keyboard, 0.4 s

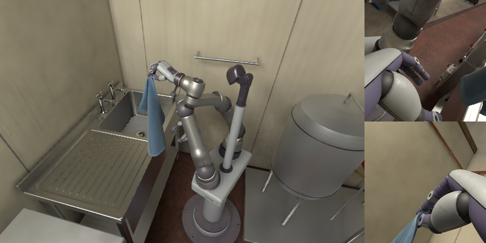R -150 473 919, -71 50 49, -42 -87 27, 0, tips 16 43 138, 23 56 138, 6 55 138, -12 53 134. L -31 930 965, -70 63 -34, -60 -25 76, 63, tips 17 -12 137, 26 -91 138, 6 -91 138, -15 -92 134. Camera 1953, 1 64 77, 100 -1 0

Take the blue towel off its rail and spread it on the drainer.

R> d28 f16 w12 k1 e12 j1 L> d27 r1 w2 i1 q5 j2
